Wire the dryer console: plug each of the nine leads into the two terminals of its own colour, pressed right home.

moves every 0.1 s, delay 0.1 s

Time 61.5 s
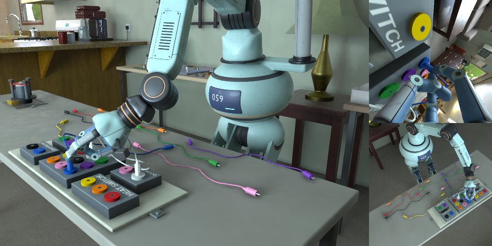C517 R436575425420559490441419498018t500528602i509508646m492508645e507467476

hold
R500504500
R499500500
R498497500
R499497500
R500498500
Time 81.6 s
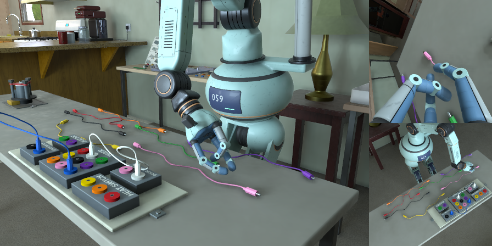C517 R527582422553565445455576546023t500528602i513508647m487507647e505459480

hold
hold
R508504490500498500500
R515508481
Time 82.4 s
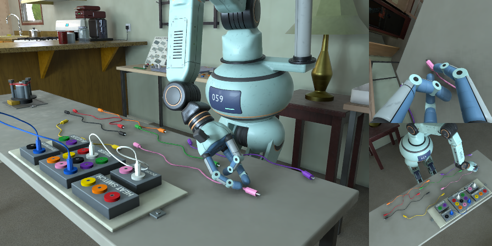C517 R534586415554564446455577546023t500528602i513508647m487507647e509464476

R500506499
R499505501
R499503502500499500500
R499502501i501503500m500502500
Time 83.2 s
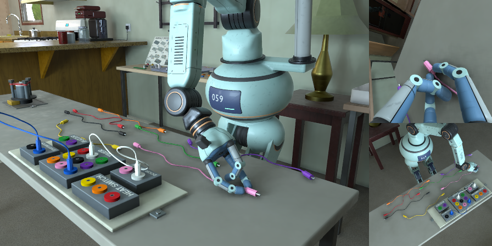C517 R534588414554564446455577545022t500528602i513506646m487506646e509466475

Ri492501500m509501500
Ri481492489m520492489
Ri481492489m519492489
Ri486496491m514496491
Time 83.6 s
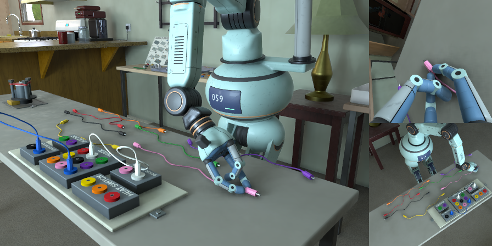C517 R533589414554564446455577545015t500528602i509503644m492503645e509466475

Ri486500494m512500494
hold
hold
hold
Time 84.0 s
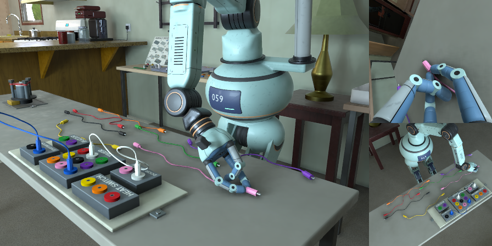C517 R533589414554564446455577545015t500528602i508504645m491504645e509466475

hold
hold
R498484501499500504500
R495468501498499509500
R493460502498498514500
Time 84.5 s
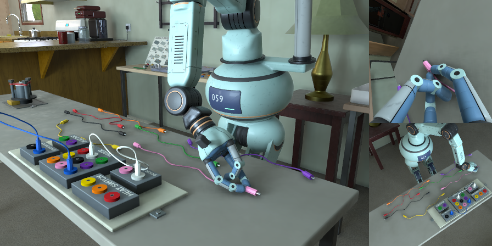C517 R532584414551566445451575545016t500528602i508504645m491504645e510458477

R492459504498497516500
R488460507499497517500
R484463509499497518500
R480466513499497518500
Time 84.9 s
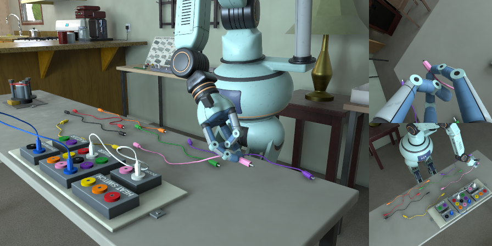C517 R527567417536575445433562541016t500528602i508504645m491504645e516438486

R477470517500496518500
R473475519502496518500
R470481521503497518500
R468485524503497518500
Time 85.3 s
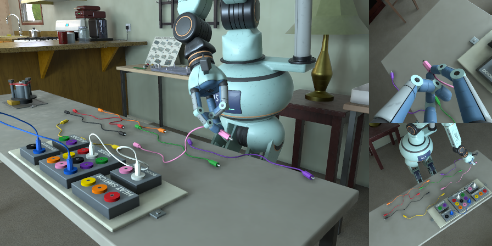C517 R516555425517583447417541537016t500528602i508504645m491504645e520425497

R467488525504496517500
R466490525505496517500
R464491525506497517500
R463491522507497517500
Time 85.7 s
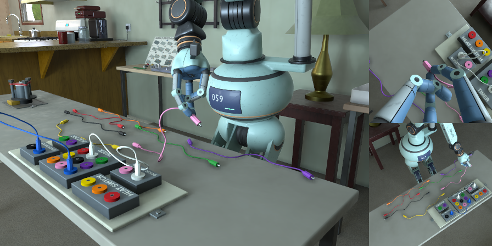C517 R499549437495588454407512533016t500528602i508504645m491504645e520418505

R460492518508496517500
R458493513508496516500
R456494509508497516500
R454495503509498516500
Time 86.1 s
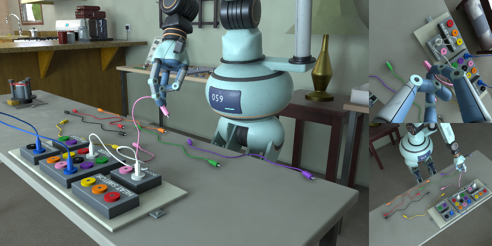C517 R483546444478590462405489529015t500528602i508504645m491504645e519417508

R452497498510498516500
R452499492510497516500
R451500487510497516500
R451504486511498515500
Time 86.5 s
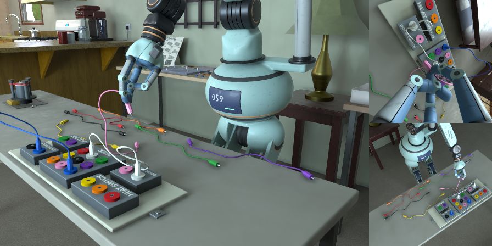C517 R459545442457587475410461520016t500528602i508504645m491504645e514422503

R451510485513499515500
R454518485514499514500
R457526484514499512500
R464534486513499510500
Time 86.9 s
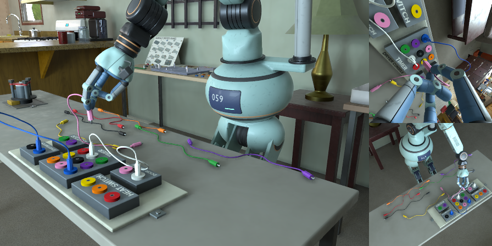C517 R440550438442581489418443510016t500528602i508504645m491504645e507438492

R470540488511500508500
R478538490506500505500
R486531492502500502500
R493518496
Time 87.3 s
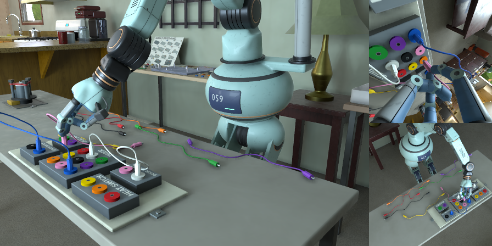C517 R428566434435576500424435501015t500528602i508504645m491504645e501457484

hold
R500501500
hold
hold
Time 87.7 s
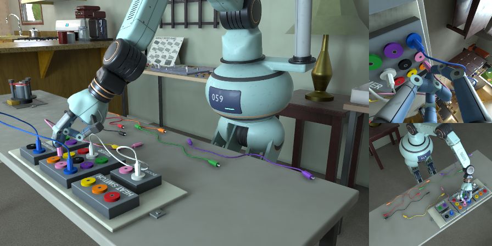C517 R427568433435576500424435501016t500528602i508504645m491504645e500458483

hold
hold
hold
hold
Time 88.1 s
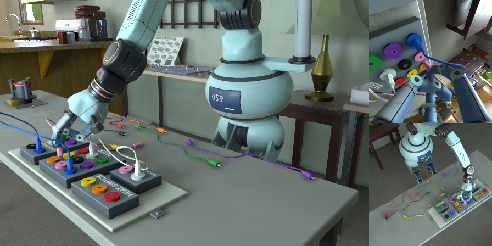C517 R427568433435576500424435501015t500528602i508504645m491504645e500458483

hold
hold
hold
hold
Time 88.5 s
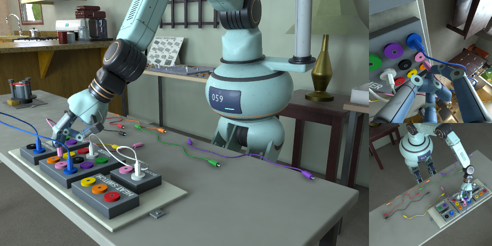C517 R427568433435576500424435501016t500528602i508504645m491504645e500458483

R500504499501500500500
R501507499501499500500
R501508499
R500507500
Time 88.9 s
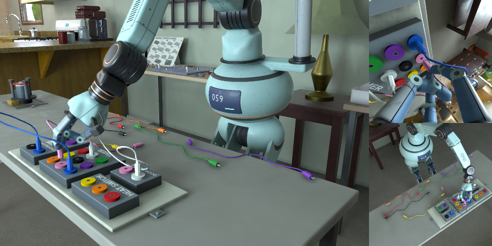C517 R427570433435576500424435500016t500528602i508504645m491504645e500460483

R500506500
R500505500
R501505500
R501506500
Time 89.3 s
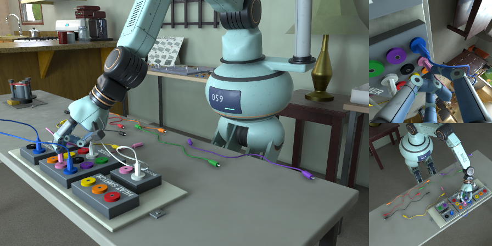C517 R427573433435576500424435500016t500528602i508505645m491505645e500461482

hold
hold
hold
hold
R500505502
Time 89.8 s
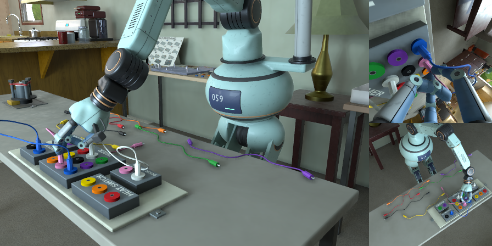C517 R427573433435576500424435500017t500528602i508506645m491506645e500462482

R500507502
R500508502
R500508502
R501508502
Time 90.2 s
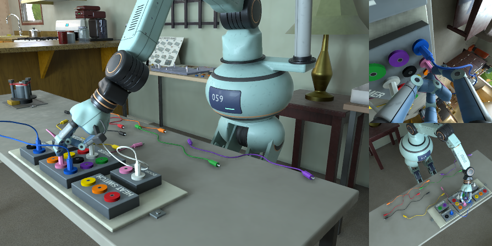C517 R427575433435576500424435500017t500528602i508507645m491507645e500463482

R501508502t500500499
hold
Ri486494493m512494493
Rt500500501
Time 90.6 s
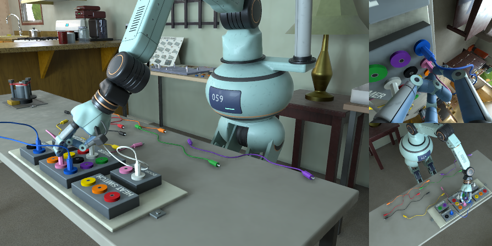C517 R428575433434576500424434500019t500528601i508509645m491509645e500463482

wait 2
R499504502
R498501502
R498499502
R498497501
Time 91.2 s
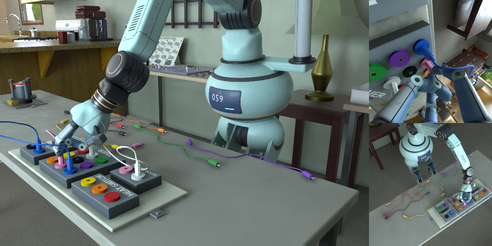C517 R427574433435576500424435500017t500528602i508507645m491506645e500462482

R498497501t500500499
Ri486498493m512498494
R500499501
Rt500500501m512500494
